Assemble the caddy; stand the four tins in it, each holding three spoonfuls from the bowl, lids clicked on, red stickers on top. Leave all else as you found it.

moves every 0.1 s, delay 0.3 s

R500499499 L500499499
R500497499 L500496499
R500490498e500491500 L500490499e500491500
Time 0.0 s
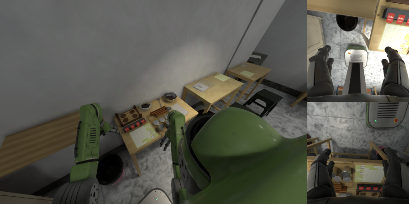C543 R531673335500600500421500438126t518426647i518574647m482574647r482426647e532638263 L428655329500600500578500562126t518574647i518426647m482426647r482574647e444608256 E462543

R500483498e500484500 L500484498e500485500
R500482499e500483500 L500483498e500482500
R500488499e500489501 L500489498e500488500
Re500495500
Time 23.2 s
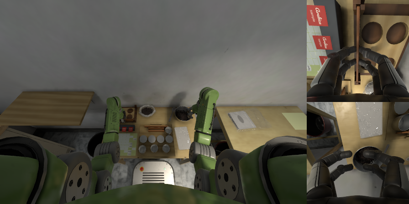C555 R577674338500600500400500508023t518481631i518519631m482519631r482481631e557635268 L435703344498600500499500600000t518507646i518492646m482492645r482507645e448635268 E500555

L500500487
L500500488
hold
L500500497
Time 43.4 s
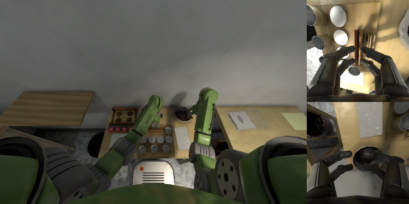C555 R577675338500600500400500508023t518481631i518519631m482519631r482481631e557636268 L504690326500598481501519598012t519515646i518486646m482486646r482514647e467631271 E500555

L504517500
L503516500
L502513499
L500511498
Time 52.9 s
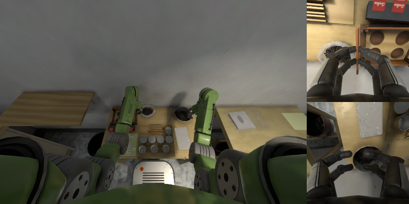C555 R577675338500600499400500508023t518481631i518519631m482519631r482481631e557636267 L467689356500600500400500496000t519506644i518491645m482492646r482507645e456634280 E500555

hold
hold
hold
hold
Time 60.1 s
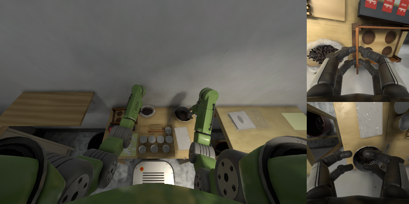C555 R577675338500600500400500508023t518481631i518519631m482519631r482481631e557636267 L463692359478597494403477492000t519506645i518491645m482492646r482507646e460631286 E500555

L501502500500502500500
L501501500500503500500
L501502501500504500500
L501501502
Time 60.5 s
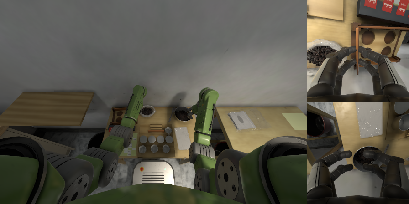C555 R577675338500600500400500508023t518481631i518519631m482519631r482481631e557636267 L463693359476597493403475492000t519506644i518491645m482492646r482507646e461631288 E500555

L500501502
L499500501
L499501499502500499500
L499501498504500499500
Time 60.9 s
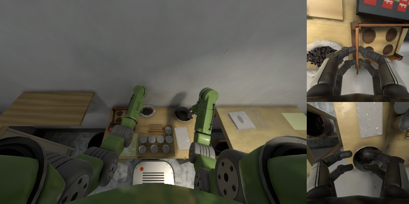C555 R577675338500600500400500508023t518481631i518519631m482519631r482481631e557636267 L464694360476597494403475496000t519506644i518491645m482492646r482507646e462630288 E500555

L500501498503499500500
L501500499502497500500
L501500499501497499500
L500500499501498497500
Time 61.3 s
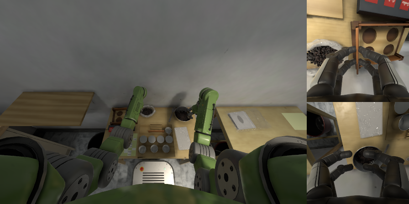C555 R577675338500600500400500508023t518481631i518519631m482519631r482481631e557636267 L463695360476597497403476495000t519506645i518491645m482492646r482507646e461631286 E500555

L496501498501499492500
L493502498502499487500
L492504498502500485500
L492504498502501486500
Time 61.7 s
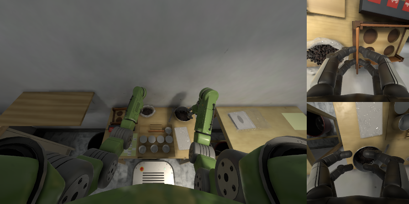C555 R577675338500600500400500508023t518481631i518519631m482519631r482481631e557636267 L463695360481598498402481491000t519506645i518491645m482492646r482507646e460632285 E500555

L495503498502500491500
hold
hold
hold
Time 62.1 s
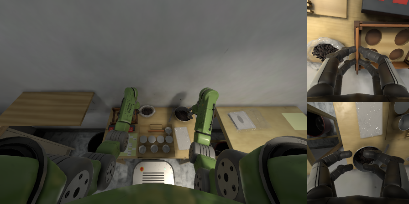C555 R577675338500600500400500508023t518481631i518519631m482519631r482481631e557636267 L461696359500600501400500492000t519506645i518491645m482492646r482507645e455635282 E500555

hold
hold
hold
L499500499
L499504499
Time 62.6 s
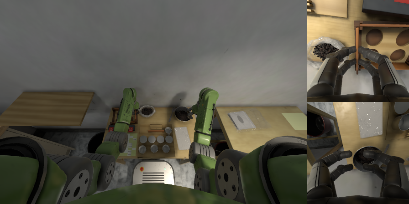C555 R577675338500600500400500508023t518481631i518519631m482519631r482481631e557636267 L461697359500600501400500491000t519506645i518491645m482492646r482507645e455635282 E500555

L499509499
L499512499
L499512499500500500500
L499511499
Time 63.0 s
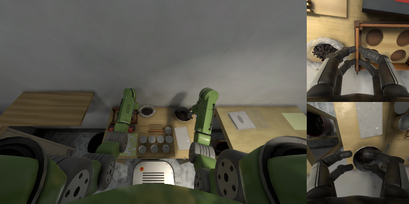C555 R577675338500600500400500508023t518481631i518519631m482519631r482481631e557636267 L461698359500600501400500491000t519506645i518491645m482492646r482507645e455635282 E500555

L499508499
L499505499
L499503499
hold
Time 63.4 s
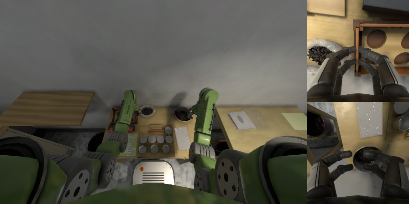C555 R577675338500600500400500508023t518481631i518519631m482519631r482481631e557636267 L461703359500600501400500492000t519506645i518491645m482492646r482507645e455636282 E500555

hold
L499502499
hold
hold
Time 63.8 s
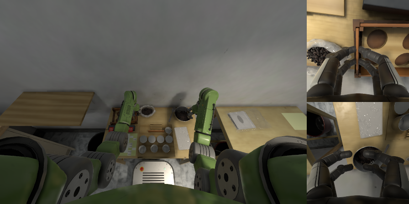C555 R577675338500600500400500508023t518481631i518519631m482519631r482481631e557636268 L461704360500600501400500492000t519506645i518491645m482492646r482507645e454636282 E500555

Lt500479487i500531482m500534478r500466478
Lt500492496i500512495m500513494r500487494
Lt500501500i500500501m500500501r500500501
Lt500501500i500499500m500499500r500501500
Lt500501500i500499500m500499500r500501500
Lt500502500i500499499m500499499r500501499
